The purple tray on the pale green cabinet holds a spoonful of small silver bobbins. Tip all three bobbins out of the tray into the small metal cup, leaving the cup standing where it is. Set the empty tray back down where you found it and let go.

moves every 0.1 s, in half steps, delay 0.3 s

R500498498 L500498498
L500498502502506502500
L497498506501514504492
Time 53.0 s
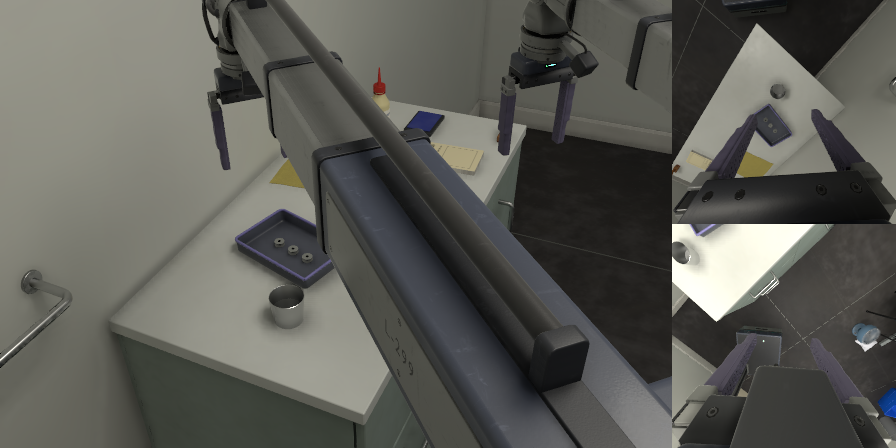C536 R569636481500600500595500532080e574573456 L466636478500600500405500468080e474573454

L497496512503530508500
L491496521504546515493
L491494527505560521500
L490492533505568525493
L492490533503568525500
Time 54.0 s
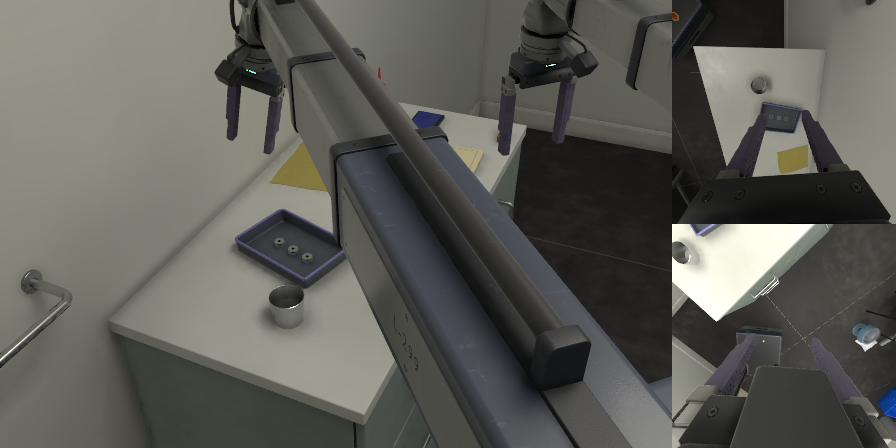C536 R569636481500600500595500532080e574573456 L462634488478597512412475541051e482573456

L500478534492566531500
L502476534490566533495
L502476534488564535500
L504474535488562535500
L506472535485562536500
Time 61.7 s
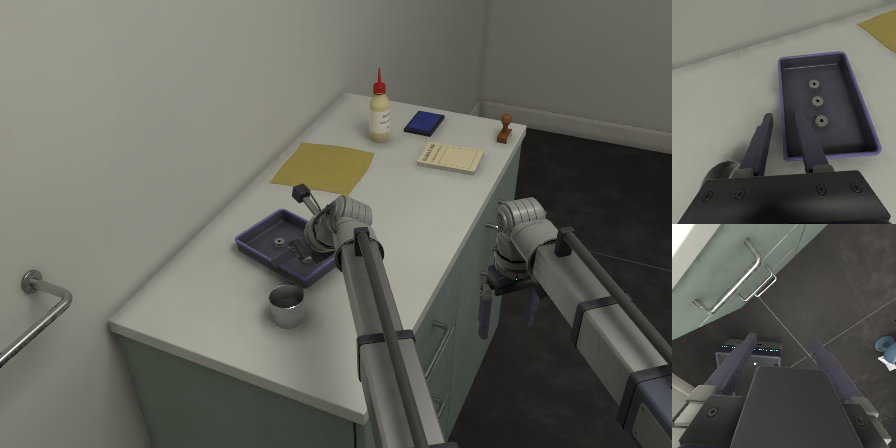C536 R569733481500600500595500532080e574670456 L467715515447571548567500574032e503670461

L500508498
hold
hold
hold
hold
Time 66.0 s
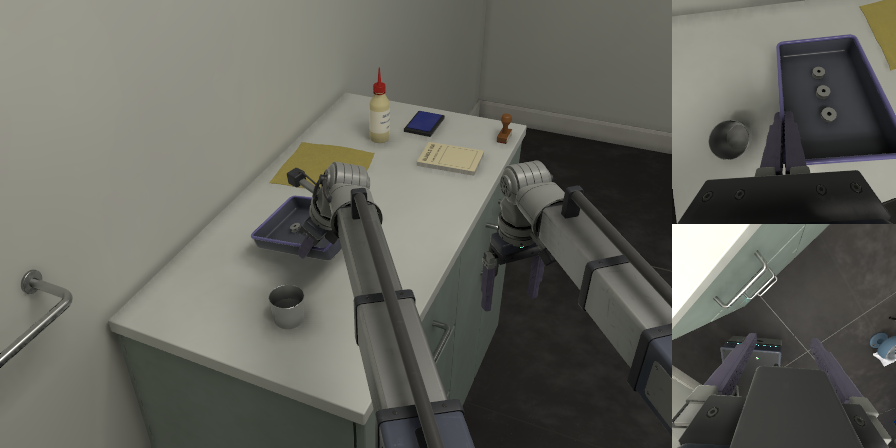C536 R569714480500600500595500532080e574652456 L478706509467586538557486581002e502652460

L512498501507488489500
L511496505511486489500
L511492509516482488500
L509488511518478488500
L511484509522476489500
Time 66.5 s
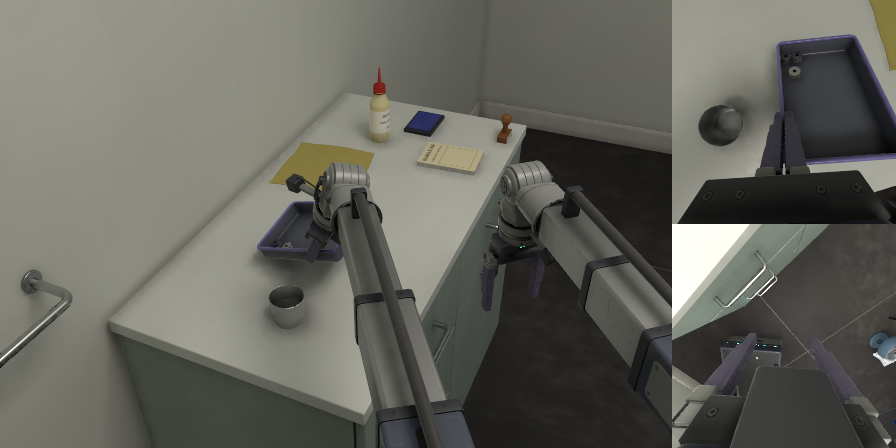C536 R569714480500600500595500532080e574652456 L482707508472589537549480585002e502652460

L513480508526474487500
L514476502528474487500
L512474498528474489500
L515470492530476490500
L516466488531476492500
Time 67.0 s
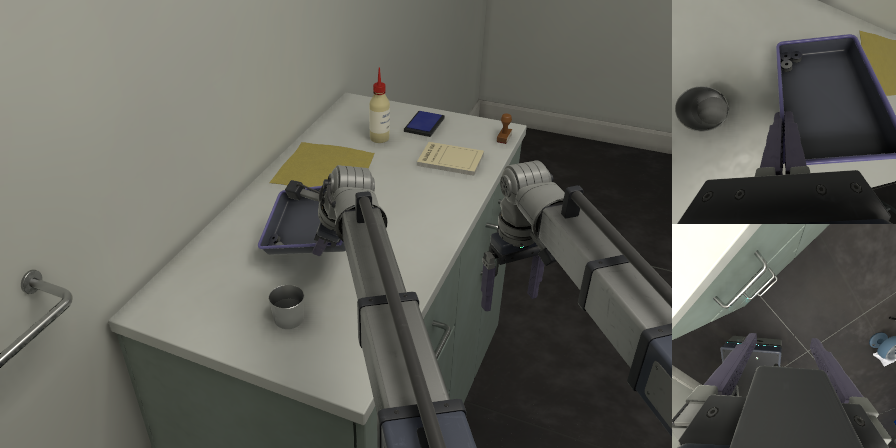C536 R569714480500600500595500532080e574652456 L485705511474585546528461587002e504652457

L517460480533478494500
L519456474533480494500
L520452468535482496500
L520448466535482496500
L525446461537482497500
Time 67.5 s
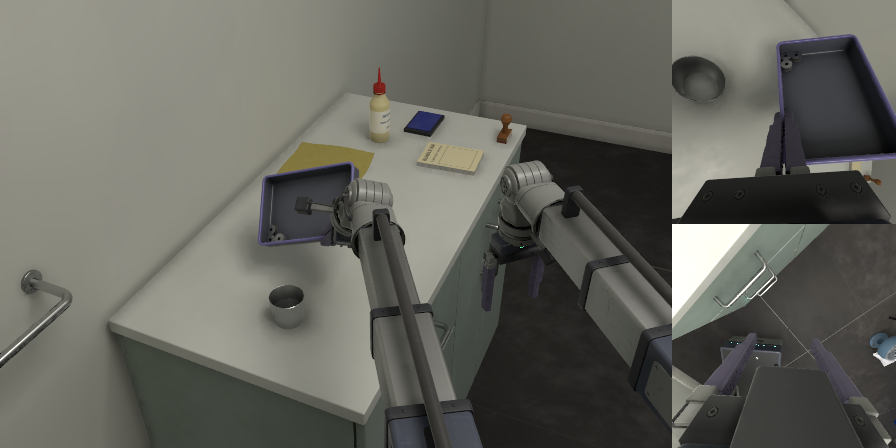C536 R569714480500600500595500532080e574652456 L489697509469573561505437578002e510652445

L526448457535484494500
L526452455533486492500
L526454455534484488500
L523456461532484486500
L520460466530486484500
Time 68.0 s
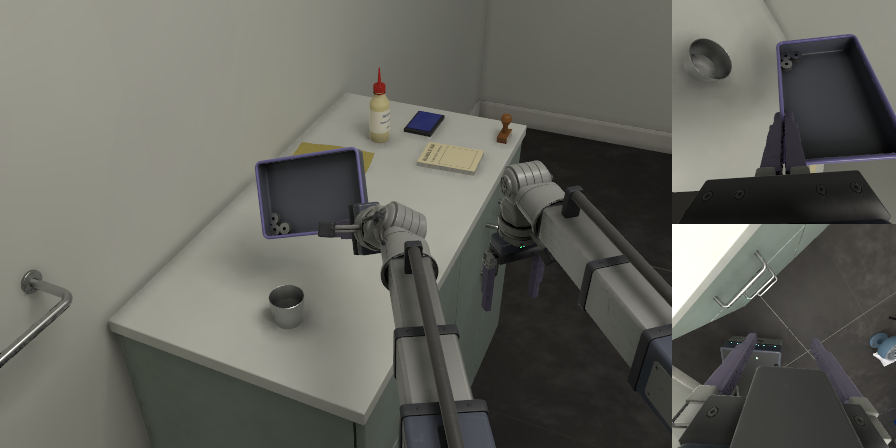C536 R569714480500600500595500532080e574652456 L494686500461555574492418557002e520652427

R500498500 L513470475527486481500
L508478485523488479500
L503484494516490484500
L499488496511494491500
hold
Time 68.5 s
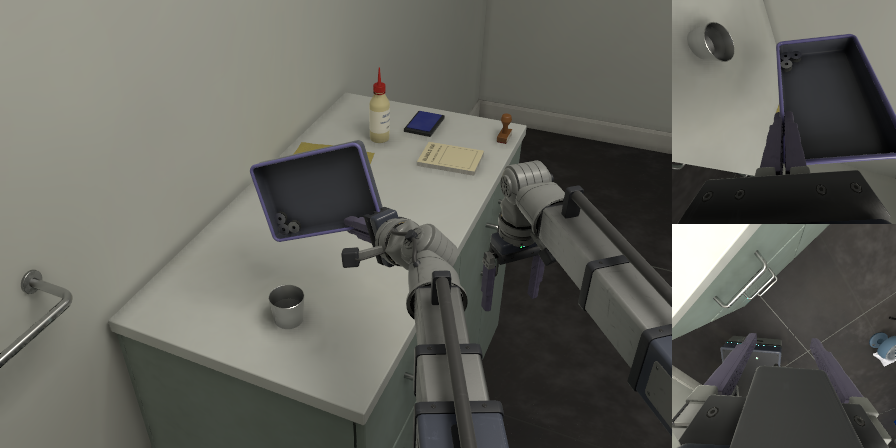C536 R569714480500600500595500532080e574652456 L500676490456538581473408529002e527652414

hold
hold
L500498500
R500506498e500510500 L500506500e502510502
R500522498e500524500 L500522498e502524500
R500540500e500538500 L500540498e500538500
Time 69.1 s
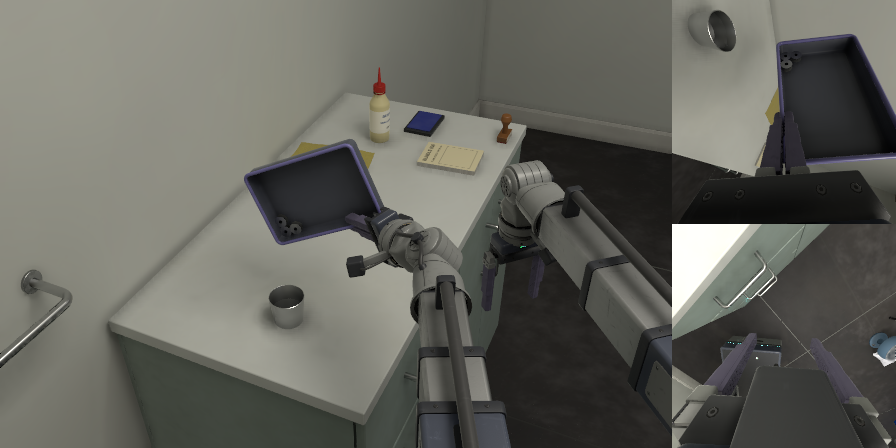C536 R569714480500600500595500532080e574652456 L500674489456535582464409520002e527652412

R500552500e500546500 L500552500e500546502
R500558500e500546500 L498556500e500546504
R500556498e500546500 L498552498e500546502
R500556498e500546500 L500548498e500546500
R500554498e500546500 L500546498e502546500
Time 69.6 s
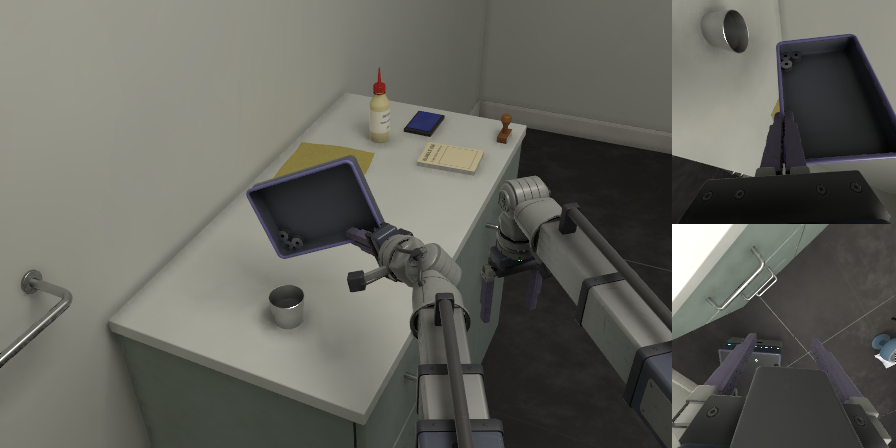C536 R569723481500600500595500532080e574659456 L500683489456536582464409520002e527659413

R498548500e500546500 L500540498e502546500
R498532500e500536500 L500526498e502536498
hold
R500498498
hold
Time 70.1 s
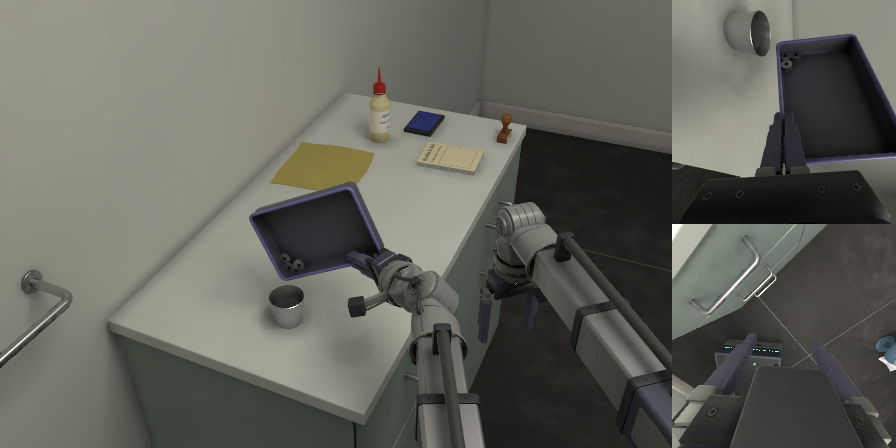C536 R569735480500600500595500532080e574671456 L500695489456535582464409520002e527671413

hold
hold
L498494500507496495500
L496490500511492489500
L494484501518488482500
L492480501523486479500
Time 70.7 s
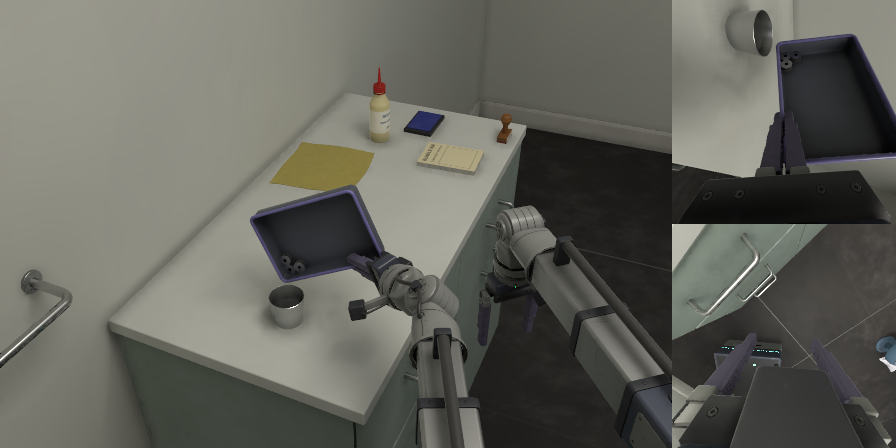C536 R569736480500600500595500532080e574673456 L500695489455535582464409520002e527673413

L490478499525486477500
L488478497525484475500
L486478496525484475500
L486480496525484477500
L487480494523486481500
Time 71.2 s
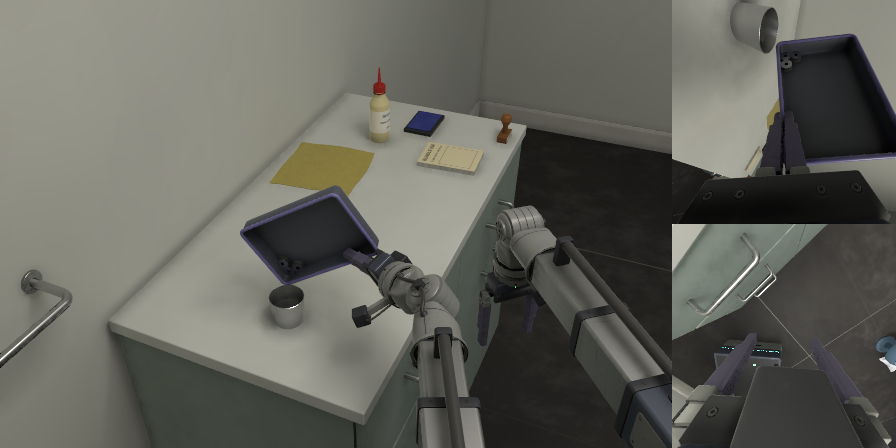C536 R569736480500600500595500532080e574673456 L499692489452530583449414501002e528673413

L489482495520488482500
L489484495520488484500
L487484492518488484500
L487486492518488484500
L487486492518488484500
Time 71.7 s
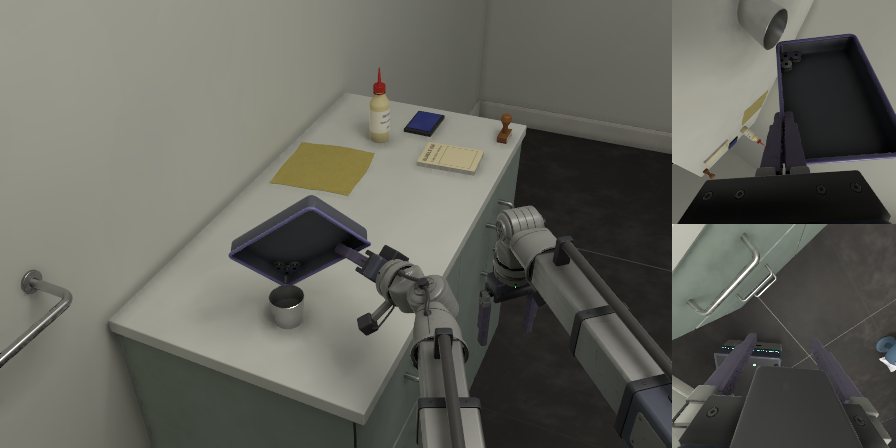C536 R569736480500600500595500532080e574673456 L495688489447523581434429477002e528673413

L487486492518490486500
L487486492518490486500
L487486490520488486500
L487484490520488486500
L491482493517492492500
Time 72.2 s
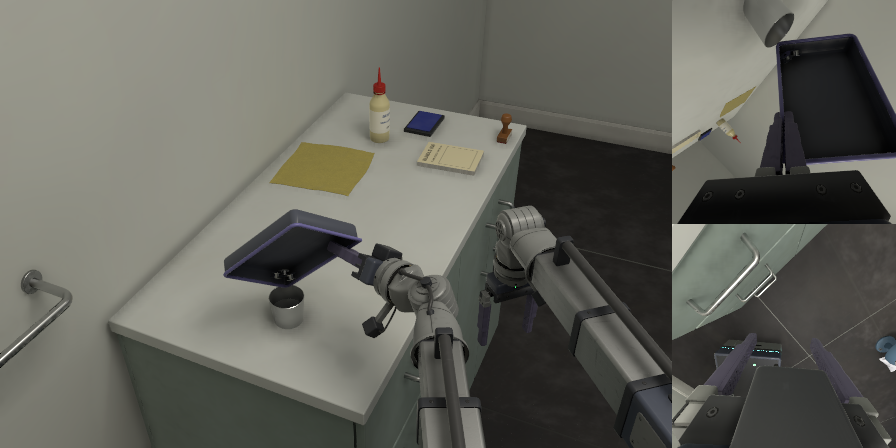C536 R569736480500600500595500532080e574673456 L492685487441519579427445459002e528673413

L492482497512496498500
L496488498
hold
L500496498502500500500
hold
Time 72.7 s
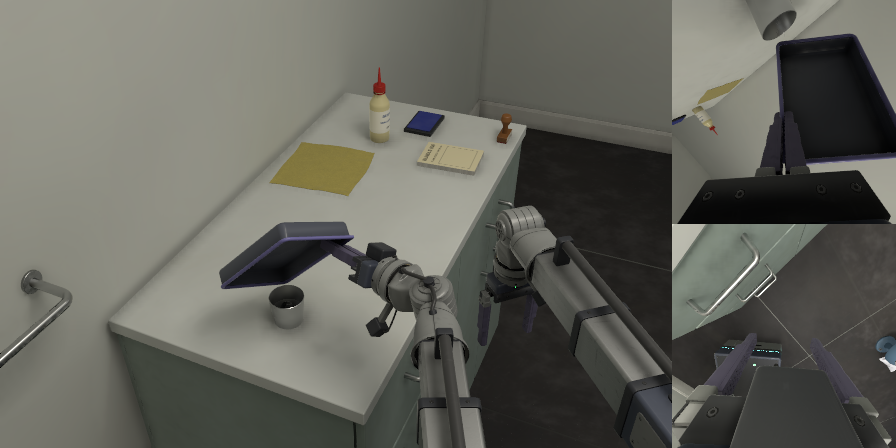C536 R569736480500600500595500532080e574673456 L490682485437514577426458447002e528673413

hold
hold
R500488500e500492500 L500488500e500492502
R500474500e500476500 L500474500e500476502
R500456498e500462500 L500456498e500462500
R500444498e500456498 L498444498e500456500
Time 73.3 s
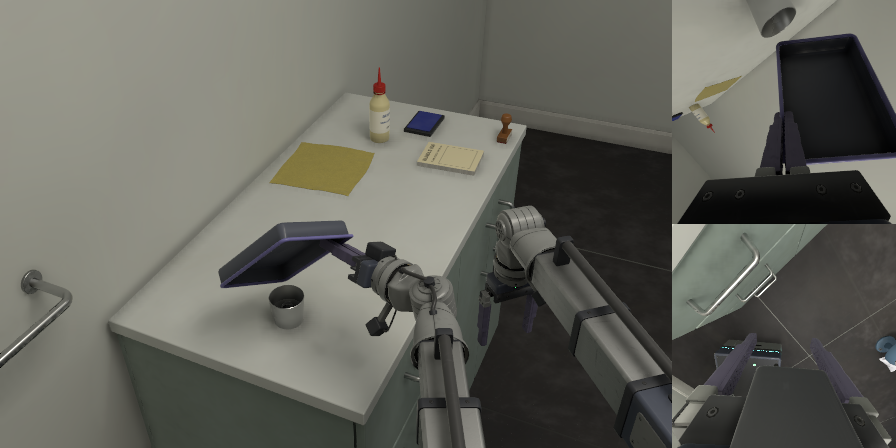C536 R569736480500600500595500532080e574673456 L489681485437512577426460446002e528673412

R500438498e500454500 L498438498e500454500
R500438500e500454500 L500442500e500454500
R500438500e500454500 L500444498e502454500
R500440500e500454500 L500448498e502454500
R500446498e500454500 L500454498e500454500
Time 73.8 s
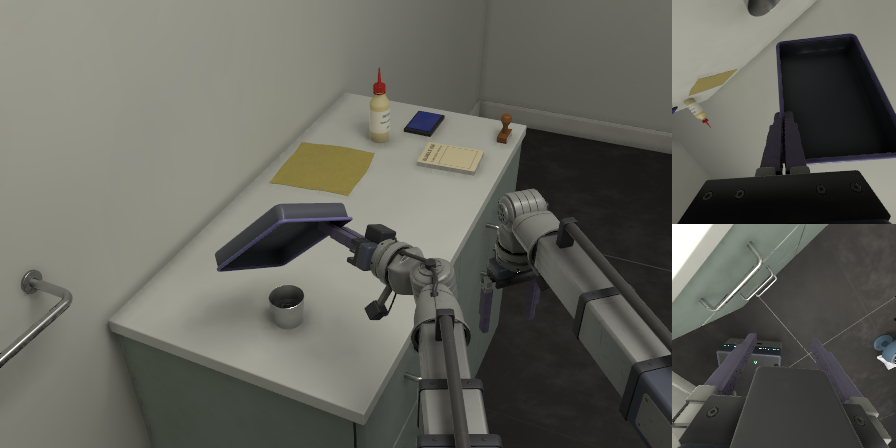C536 R569726480500600500595500532080e574664456 L489671485437511577427459445002e528664412

R500462498e500466498 L500470500e500466502
hold
hold
hold
hold
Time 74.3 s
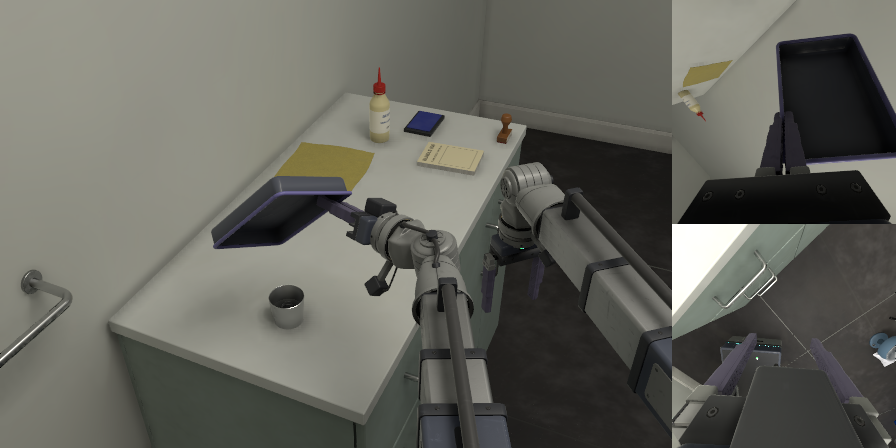C536 R569714480500600500595500532080e574652456 L489659485437512577426460446002e528652412

hold
L504504500494502503500
L508510503487506508500
L517512508475514519500
L525512511466520532500
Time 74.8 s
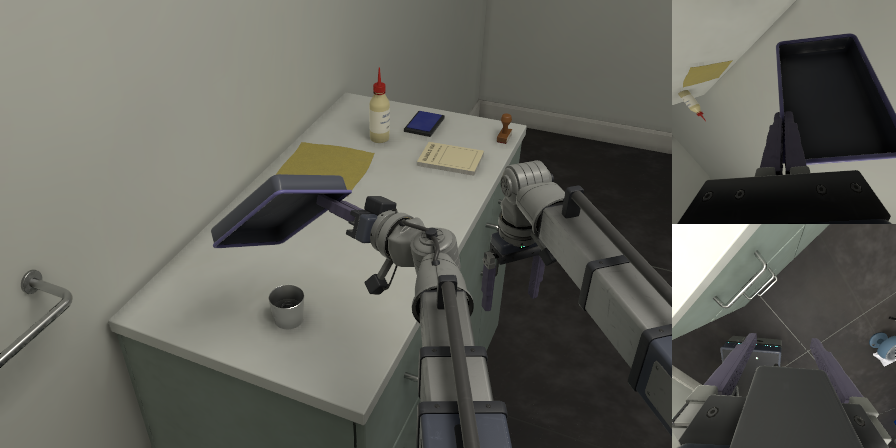C536 R569714480500600500595500532080e574652456 L489660486437512577426459446002e528652413

L529514512461524541500
L529514512460526543500
L525518511460524543500
L517522512461522541500
L510524517463522540500
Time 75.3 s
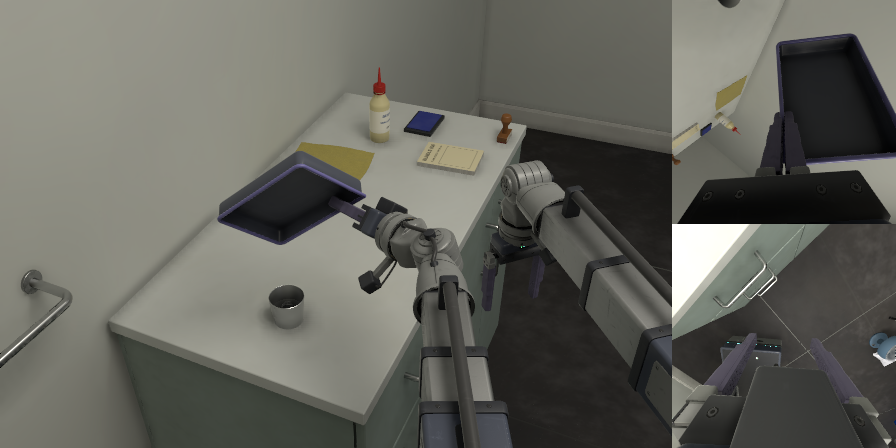C536 R569714480500600500595500532080e574652456 L495664488445519581434430472002e528652412

L499524522463522538500
L492526529463520538500
L486528532463520538500
L481532536462518533500
L478538533462518530500
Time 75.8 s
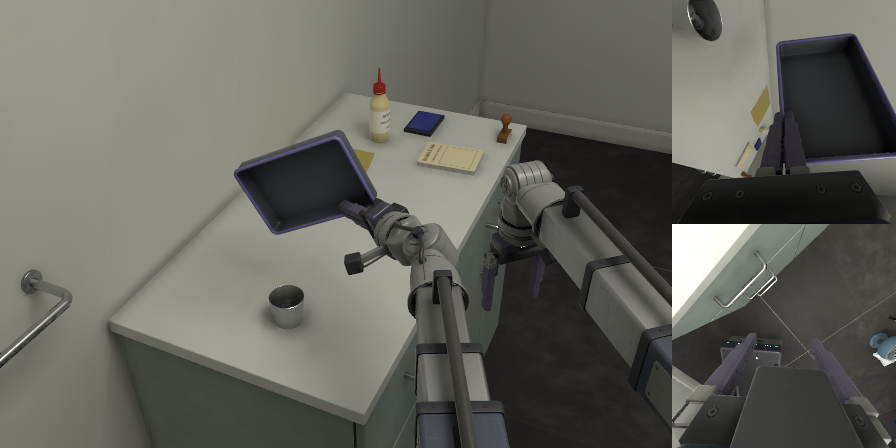C536 R569714480500600500595500532080e574652456 L498670493453529584462408511002e527652415

L478548533459518523500
L476554531457520521500
L471552535455522523500
L465550536455524525500
L459546535452528528500
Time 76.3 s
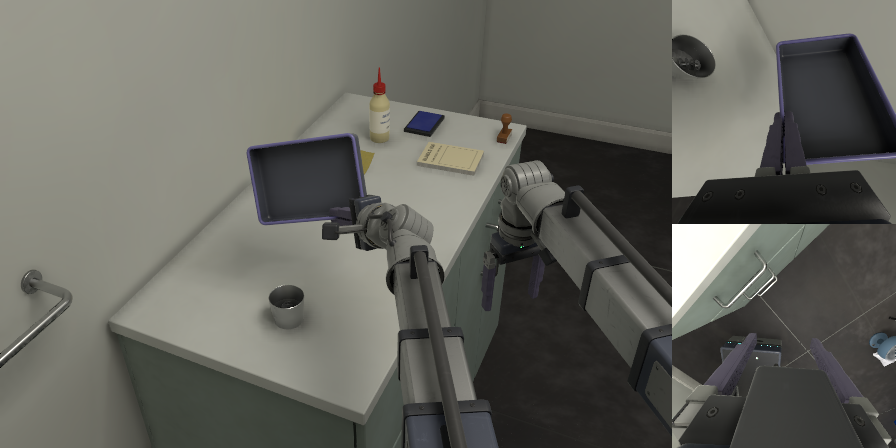C536 R569714480500600500595500532080e574652456 L493681502458546578491412547002e521652427

L454542532452530532500
L450534528453532536500
L447524524455534539500
L445514519457534541500
L446506513461532541500
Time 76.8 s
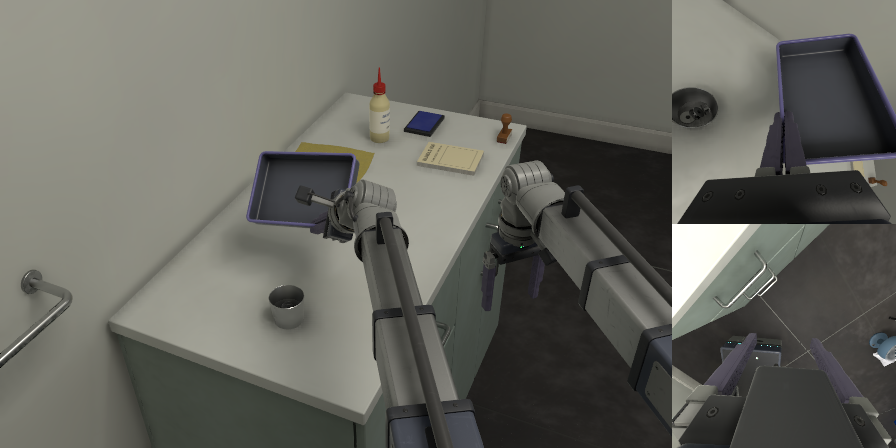C536 R569714480500600500595500532080e574652456 L482693512461566563525441577002e511652445

L449498506465530542500
L458490501471524537500
L472488497482516528500
L484488496490510517500
L493492495
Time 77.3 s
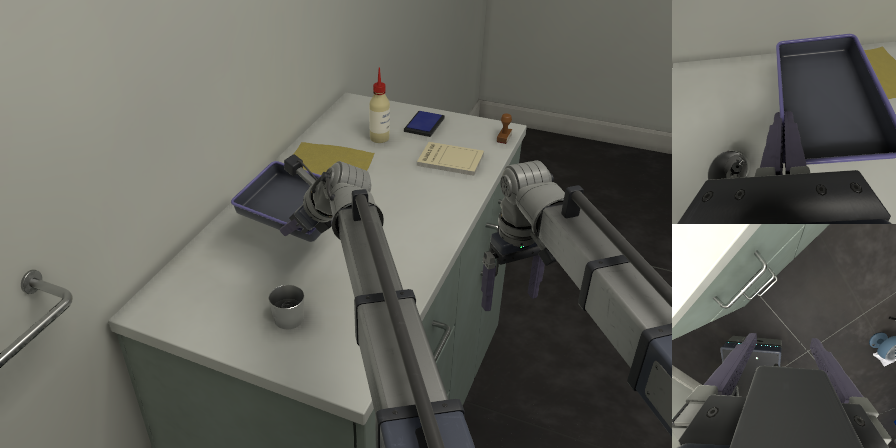C536 R569714481500600500595500532080e574652456 L469697516452572550562487578002e503652459

L498496498500502504500
L500496498
hold
R500498498 L500498498
R500506498e500508500 L500506498e500508500
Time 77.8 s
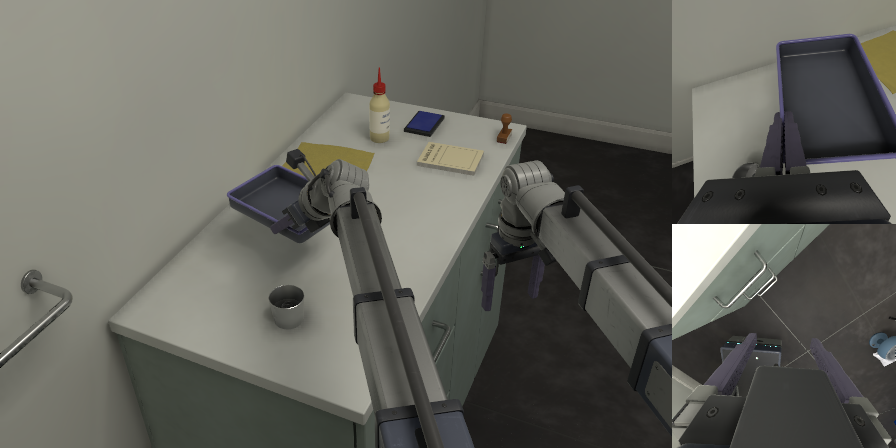C536 R569714480500600500595500532080e574652456 L465695515447570548567500574002e502652460

R500518498e500522500 L500520498e500522500
R500534500e500536500 L500534500e498536502
R500548500e500544500 L500548500e498544504
R500558500e500546500 L500558498e493546505
R500558498e500546500 L500556498502500500500e496546503
R500558498e500546498 L500552498e498546502
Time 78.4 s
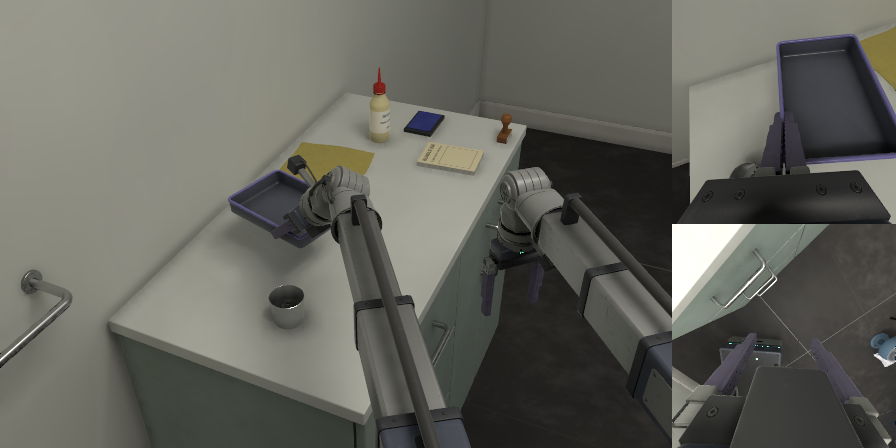C536 R569718480500600500595500532080e574656456 L466699515447570548567500574002e502656460

R500556498e500546498 L500550498e500546502
R500556498e500546500 L500550498e500546502
R498556498e500546500 L500550498e500546502
R498554498e500546500 L500546498e500546500
R500544500e500546500 L500538498e504546497
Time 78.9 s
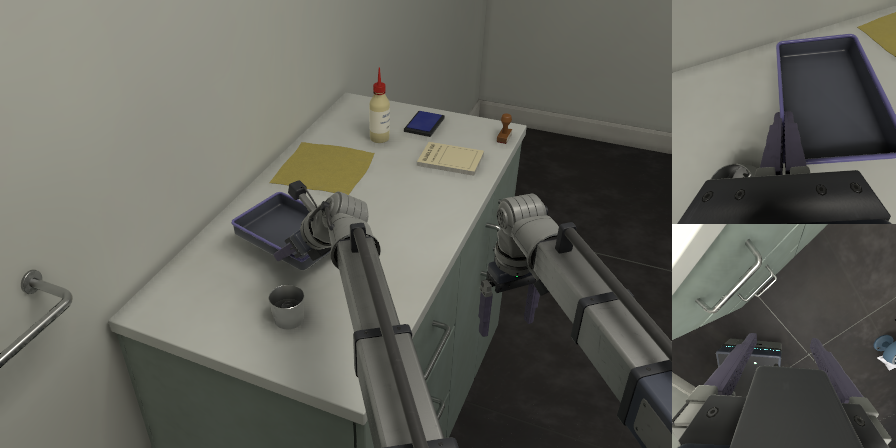C536 R569731481500600500595500532080e574668456 L466713515448571548567499574002e502668460

R500528500e500530500 L500522500e504530497
hold
R500496498
hold
hold
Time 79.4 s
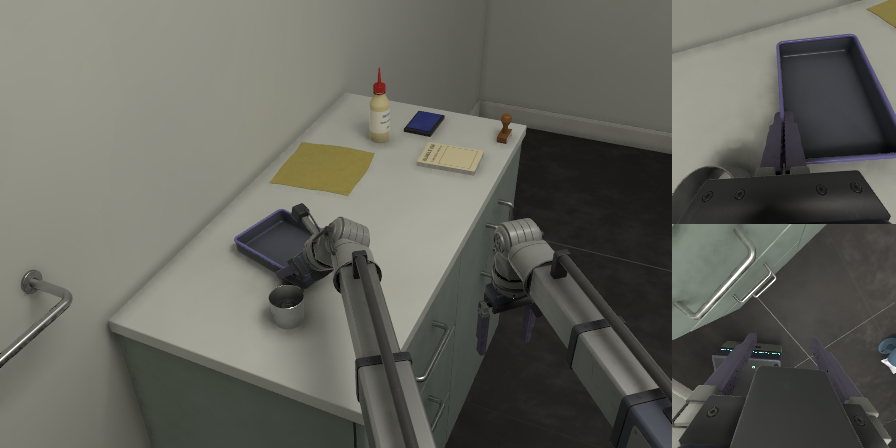C536 R569743481500600500595500532080e574680456 L465723515447569549567500574003e502680460

hold
L500498498500500500530
hold
hold
hold
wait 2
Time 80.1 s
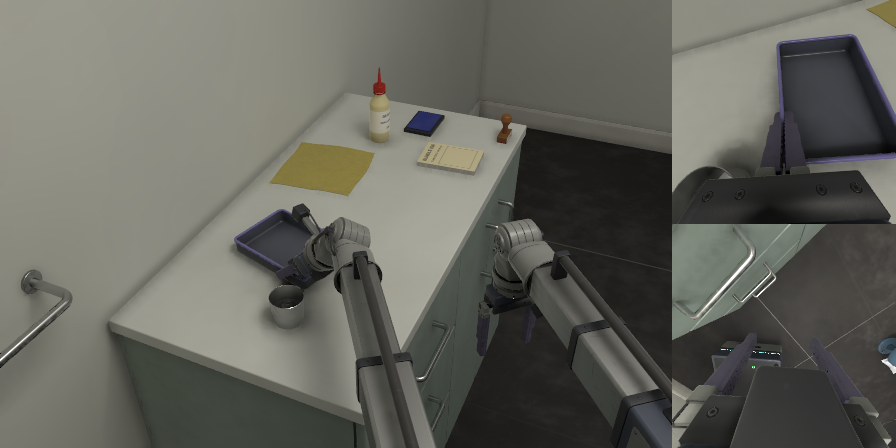C536 R569742480500600500595500532080e574680456 L465723515447569549567500574004e502680460

hold
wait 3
R500494498 L500494500
R500482498e500484500 L500482500e500484500
R500466500e500468500 L500466498e500468500
R500450500e500458500 L500450498e502458498
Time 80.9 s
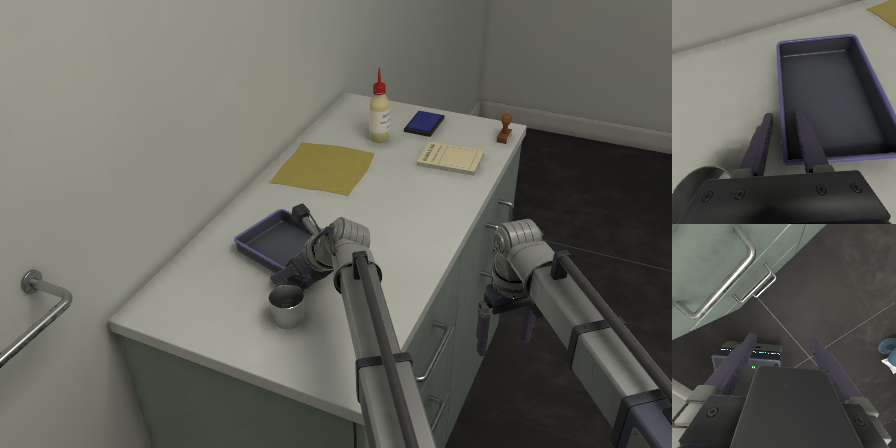C536 R569742480500600500595500532080e574680456 L465723515447569549567499574032e502680460

R500440498e500454500 L500440498e504454497
R500436498e500452498 L500438498e504452497
R500438498e500454500 L500442498e502454498
R500438500e500454500 L500444500e502454500
R500438498e500454500 L500446500e500454500
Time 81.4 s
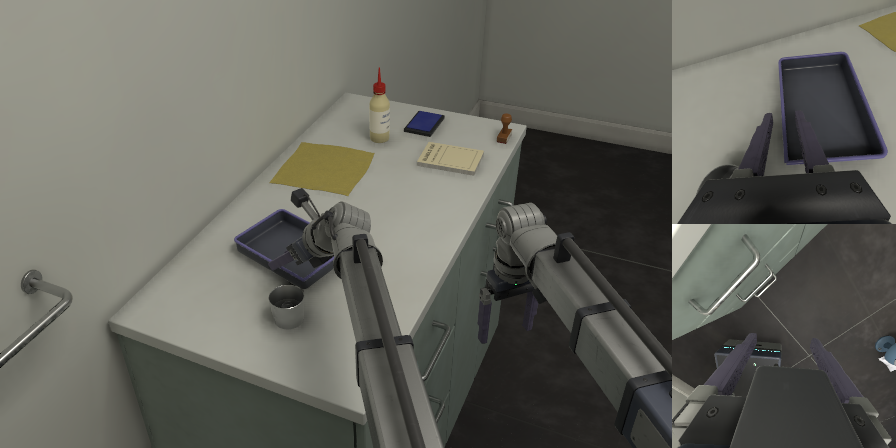C536 R569733480500600500595500532080e574672456 L465713515446568549567500574032e502672460

R500440498e500454500 L500448498e500454500
R500448498e500454500 L500454498e498454502
R498462500e500464500 L500468498e496464503
hold
hold
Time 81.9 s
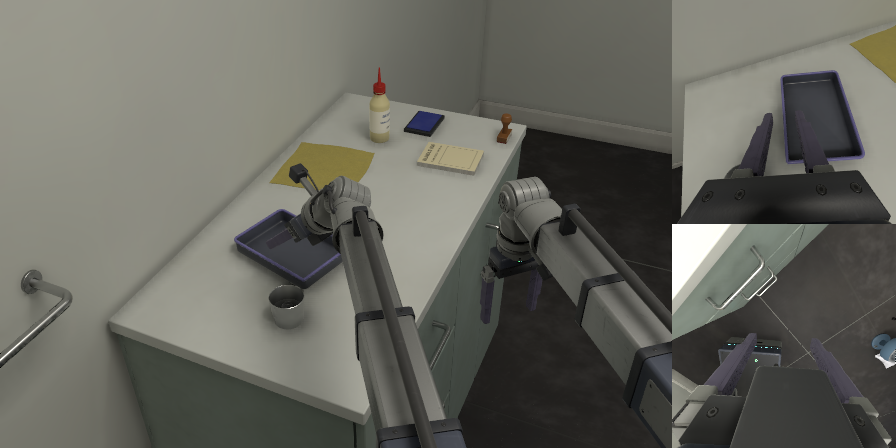C536 R569721480500600500595500532080e574659456 L466701515446568549567500574032e503659460

hold
hold
hold
hold
hold
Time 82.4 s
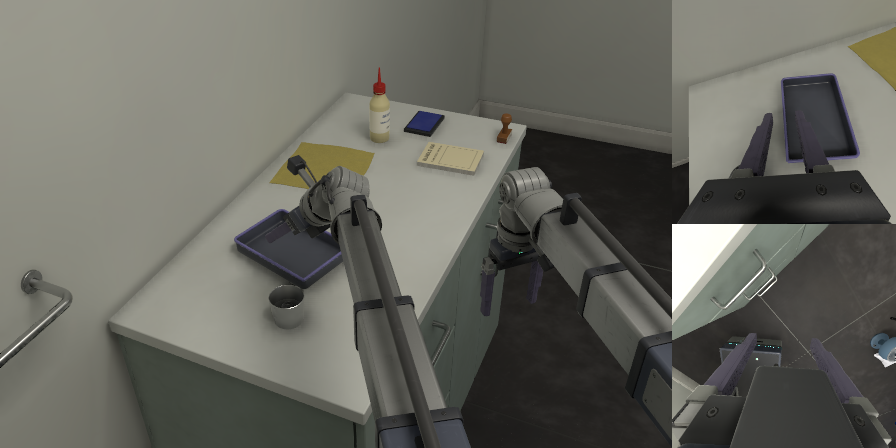C536 R568718481500600500595500532080e574655456 L466698515447570549567499574032e502655460

hold
hold
hold
hold
hold
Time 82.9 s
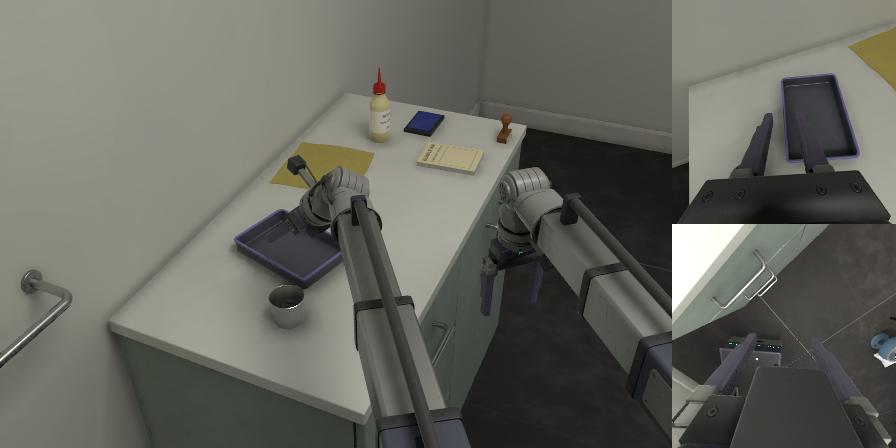C536 R568717481500600500595500532080e574655456 L466698515447570549567499574032e502655460

done
